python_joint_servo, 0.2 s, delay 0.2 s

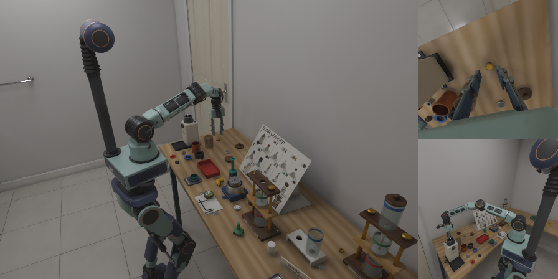R joints -1 73 42 52 -44 67 -34, 664 203 849, 0 0 -100, 94 -35 0, 42. Torso joints 389. Base. Camera -437 -1153 1737, 53 70 -47, 78 -62 -5
arm.servo_j([-0.016, 1.280, 0.733, 0.913, -0.770, 1.176, -0.587])
arm.gripper.move(0.042)
torso.move(0.389)
base.move(0.000, 0.000, 0.000)

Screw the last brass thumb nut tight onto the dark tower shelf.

arm.servo_j([-0.018, 1.293, 0.727, 0.903, -0.772, 1.165, -0.588])
